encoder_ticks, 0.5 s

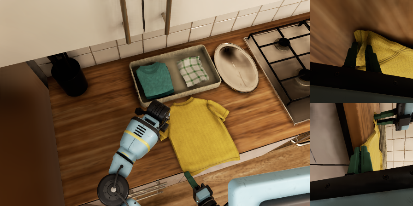R joints 61 -10 -80 112 -33 -84 -36, 391 197 911, 86 43 -26, 23 12 96, 2. L joints 132 45 -103 82 -81 87 -94, 588 317 924, 0 0 -100, 78 -63 0, 18. Torso joints 366. Base. Camera 248 345 1944, 42 -2 -91, -3 -100 1
2739,1932,1133,3323,1670,1089,1636,2,3552,2565,874,2978,1129,3040,979,18,366,0,0,2048

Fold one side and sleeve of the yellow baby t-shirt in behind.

2740,1932,1134,3322,1671,1090,1636,0,3546,2554,874,2967,1127,3035,980,10,366,0,0,2048
